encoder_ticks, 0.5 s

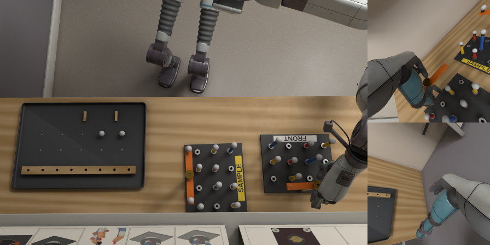R joints 119 65 -43 100 -112 102 -146, 734 -474 317, 0 0 -100, 98 -20 0, 119, tips 21 -14 152, 30 130 154, 6 130 155. L joints 143 91 -91 104 88 -70 11, 657 589 151, -2 -1 -100, -100 6 2, 17, tips 24 -32 133, 26 -84 135, 9 -54 90. Torso joints 290. Camera 854 236 1154, -26 -7 -96, -29 96 0
3403,2784,1559,3180,771,3211,391,119,21,-14,152,30,130,154,6,130,155,3676,3078,1007,3235,3046,1250,2178,17,24,-32,133,26,-84,135,9,-54,90,290

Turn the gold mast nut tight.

3394,2782,1569,3181,766,3214,389,119,21,-14,152,30,130,154,6,130,155,3699,3017,974,3325,2753,980,2874,12,24,-36,134,26,-80,136,9,-54,93,291
